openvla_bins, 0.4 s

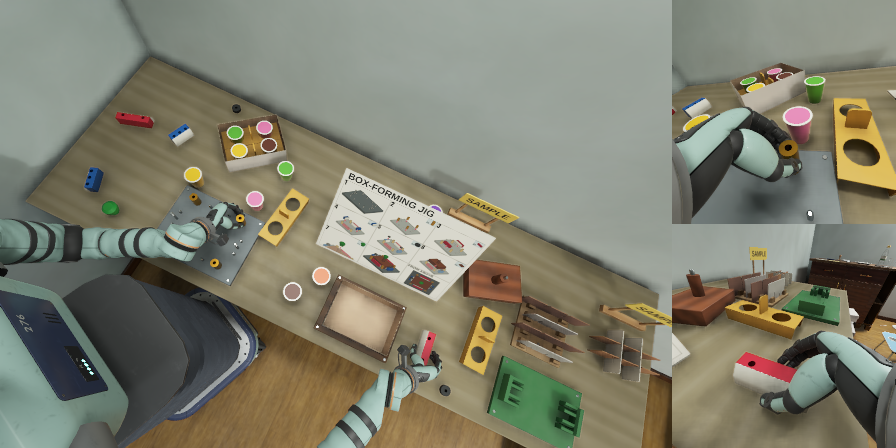R 241 349 909, 16 -31 94, 91 41 -2, 41, tips 12 12 104, 18 66 105, 3 66 105. L -267 -12 928, 46 23 85, 9 95 -31, 15, tips 13 -26 104, 18 -53 105, 4 -53 105. Base. Camera 964, 11 -30 -95

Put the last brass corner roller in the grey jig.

129 126 134 128 128 128 131 128 128 128 128 128 128 128 128 128 128 131 136 128 128 128 2 128 128 128 128 128 128 128 128 128 128 128 128
